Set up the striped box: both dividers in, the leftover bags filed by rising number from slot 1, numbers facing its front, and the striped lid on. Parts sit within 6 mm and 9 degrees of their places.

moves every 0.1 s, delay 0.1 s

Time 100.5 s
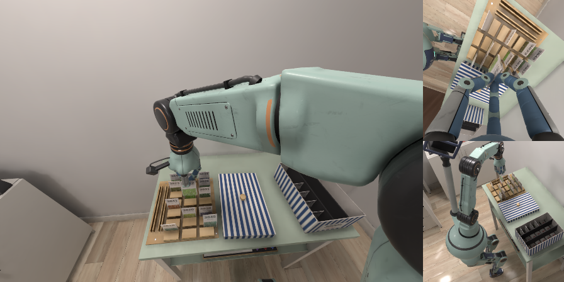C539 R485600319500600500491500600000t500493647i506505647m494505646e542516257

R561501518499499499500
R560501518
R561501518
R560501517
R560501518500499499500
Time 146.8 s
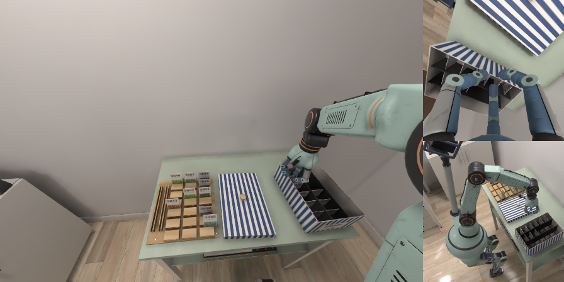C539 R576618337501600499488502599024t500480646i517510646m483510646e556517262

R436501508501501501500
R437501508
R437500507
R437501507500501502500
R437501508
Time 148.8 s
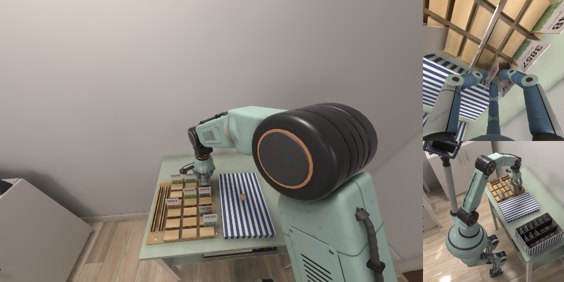C539 R492637346500600500492500600024t500480646i517510646m483510646e531531282

R500500499t500505500i496498500m504498500
hold
R500500499t500505500i496498500m504498500
R500500499t500505500i496498500m504497500
Rt500505500i496498500m504497500
Rt500505500i496497500m504497500
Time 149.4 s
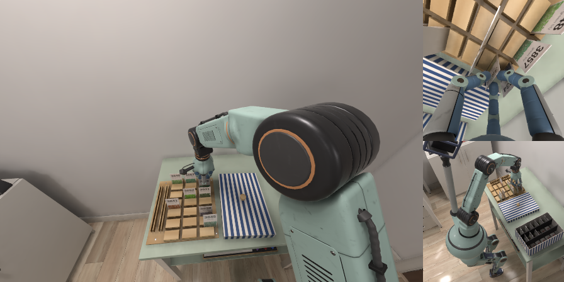C539 R492637346500600500491500600012t500487646i512507647m487508647e531530282

Rt500505500i496497500m504497500
Rt500505500i496497500m504498500
Rt500499500i495497500m501500500
R500498499t500499499i495497499
R500489499t500504498i497497498m504497498
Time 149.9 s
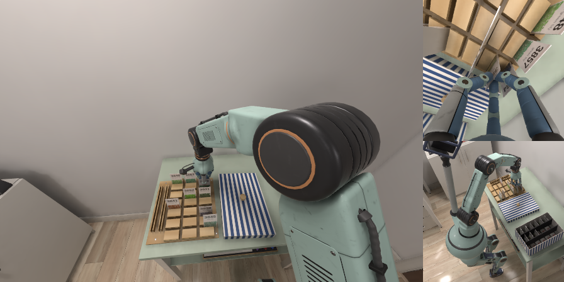C539 R492637346500600500492500600004t500489647i507505647m491506647e532530282

R500477500t500510496i495496496m508495496
R500462500t500512494i492494493m512493493
R500451500t500511495i491493494m510493494
R504442500i491493494
R511441500t500509496m508492494
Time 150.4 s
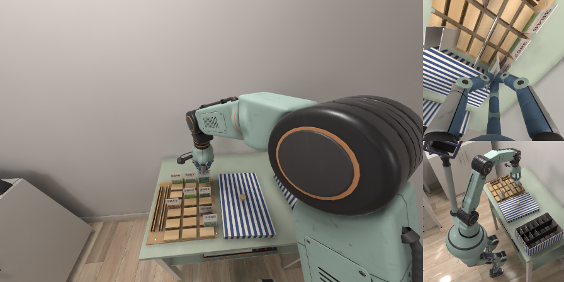C539 R493618346500600501492499600000t500492646i506505646m494505646e534526277

R530455499
R550471499
R562486499
R565495499499499500500
R565499499
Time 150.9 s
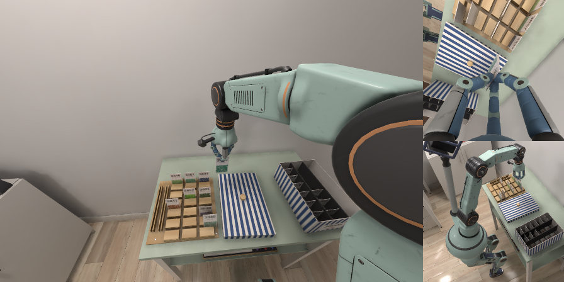C539 R519600345499600500491500600000t500492647i506504646m494505646e546518265

R565500499499499499500
R566501499i492492494m507491494
R566501499
R565501498499499499500
R565501498
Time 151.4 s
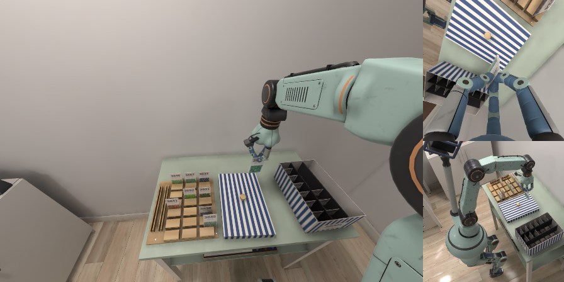C539 R554600344499600499489501599000t500492647i506504646m494504646e553516261

R565501499500499499500
R565501499500499499500
R566501499499499498500
R566502499
R565504499500499499500
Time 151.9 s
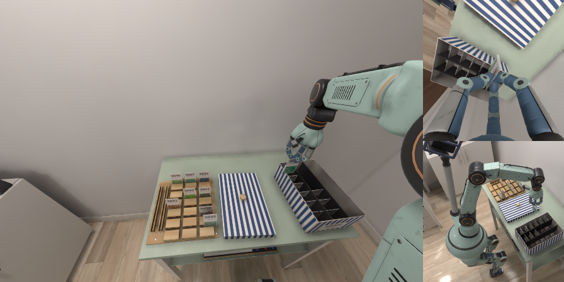C539 R585600344499600498488502599000t500492647i506504646m494504646e558517264

R563506499
R551512499t500510495i493492495
R536516500
R521515500
R509511500
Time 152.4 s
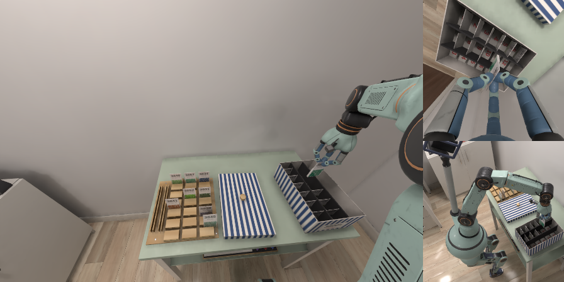C539 R612605343499600498487502599000t500492647i506504646m494504646e568522272

R502506500m506491495
R500503500
R500502500
hold
hold
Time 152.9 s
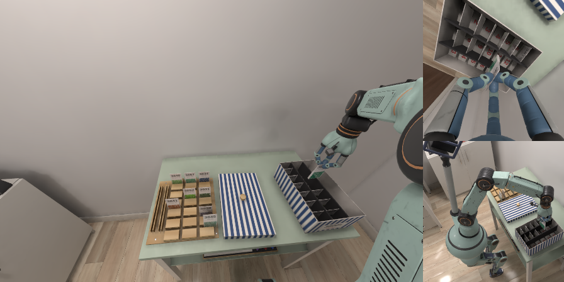C539 R613608343500600498487502599000t500492647i506504646m494504646e570523273

hold
R500506500499501499500
R499513501498502498500
R499521501498502499500i494492495
R500527500
R500532500
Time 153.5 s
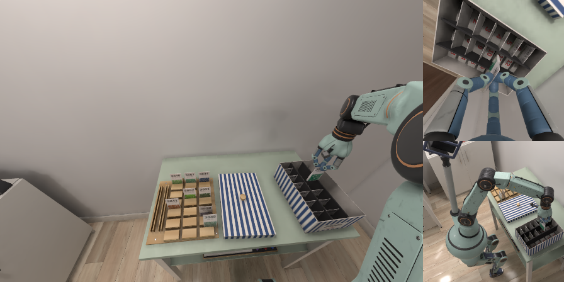C539 R613613343502600496489504599000t500492647i506504646m494504646e570524275

R500534500
R500535500
R500533500t500511494i495492495m505491495
R500526500
R500518500
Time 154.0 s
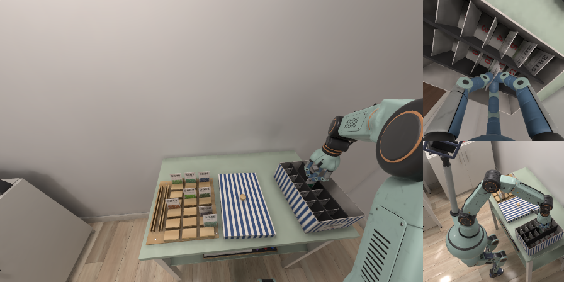C539 R613631343501600496489504599000t500492647i506504646m494504646e573528280

R500511500
R500507499
R500504500
R500502500
hold
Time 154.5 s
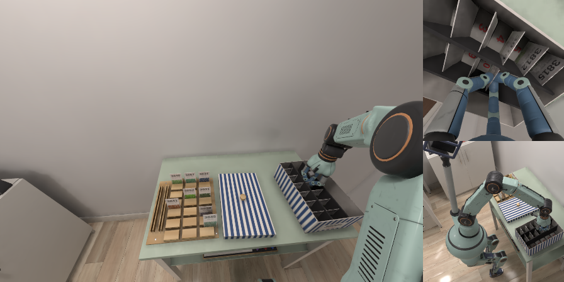C539 R613638343501600496489504599000t500492647i507504646m494504646e574530282

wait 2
Rt500506497i498496498m502495498
R500498500t500501500i499500500m501500500
R500496500t500498500i502501500m498501500
R500493500t500496500i504502500m496502500
R500487500t500489499i510505499m490504499
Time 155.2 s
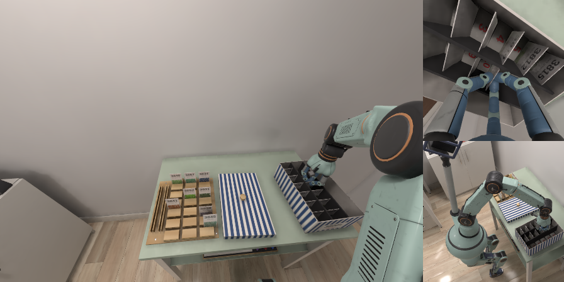C539 R613637343501600496489504599003t500490647i508505646m493506646e574529282

R499479500t500489499i510505500m489505500
R493468499t500493500i507503501m493503501
R484461499t500498500
R466468499
R449481498t500501500
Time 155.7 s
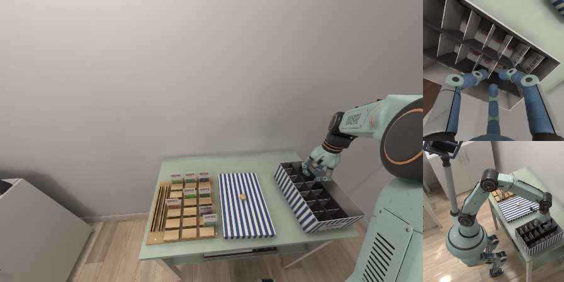C539 R610623343502600496489504599024t500479647i517510647m483510647e570525277

R440492497
R438498496501500501500
R438500496
R438500496501501501500
R437500497
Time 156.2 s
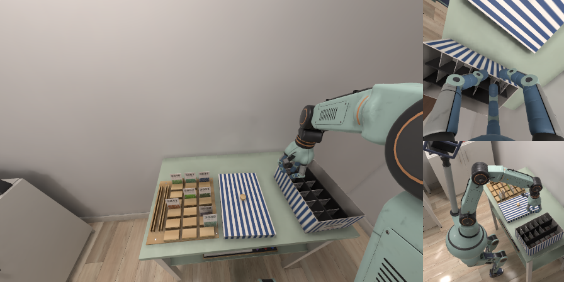C539 R579618341502600497489503599024t500480647i518510647m483510647e558519267

R437501497
R438501497
R437501496501501502500
R437500496
R437500496
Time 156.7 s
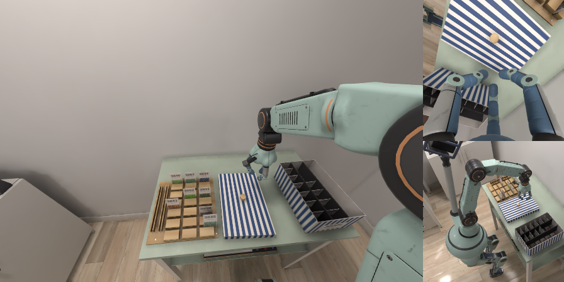C539 R545618339502600498491502600024t500480647i518510647m483510647e551517263

R437501497
R438501497501500501500
R437503497
R438507497
R446520498500501502500
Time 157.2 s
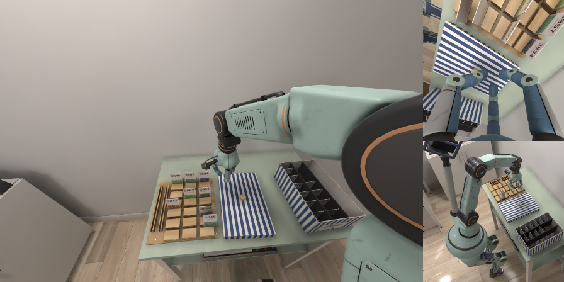C539 R508619337502600500491500600024t500480647i518510647m483510647e541520268

R458532498
R476536499500500501500
R492533500
R499523500
R501512500
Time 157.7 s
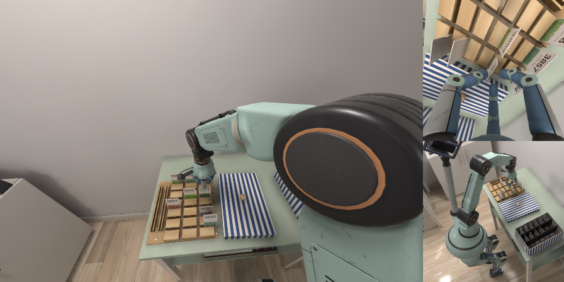C539 R493633336501600500492500600024t500480647i518510647m483510647e534525275

R500506500
R500504500
hold
hold
hold
